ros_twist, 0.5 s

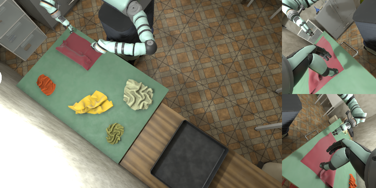R 510 -121 90, 17 -1 -99, 0 100 -1, 40, tips 13 13 105, 18 65 106, 4 66 105. L 503 128 43, 0 -1 -100, 1 100 -1, 40, tips 13 -13 105, 18 -66 105, 3 -66 105. Base. Camera 839 747 1245, -20 -15 -97, -57 82 -1

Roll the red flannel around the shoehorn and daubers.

right_twist: {linear: {x: -0.028, y: -0.003, z: 0.005}, angular: {x: 0.01, y: 0.30, z: -0.07}}
right_gripper: {position: 0.040}
right_thumb: {thumb_x: 0.000, thumb_y: 0.000, thumb_z: 0.000}
right_index: {index_x: 0.000, index_y: 0.000, index_z: 0.000}
right_middle: {middle_x: 0.000, middle_y: 0.000, middle_z: 0.000}
left_twist: {linear: {x: 0.000, y: 0.000, z: 0.000}, angular: {x: 0.00, y: 0.00, z: 0.00}}
left_gripper: {position: 0.040}
left_thumb: {thumb_x: 0.000, thumb_y: 0.000, thumb_z: 0.000}
left_index: {index_x: 0.000, index_y: 0.000, index_z: 0.000}
left_middle: {middle_x: 0.000, middle_y: 0.000, middle_z: 0.000}
cmd_vel: {linear: {x: 0.000, y: 0.000}, angular: {z: 0.000}}
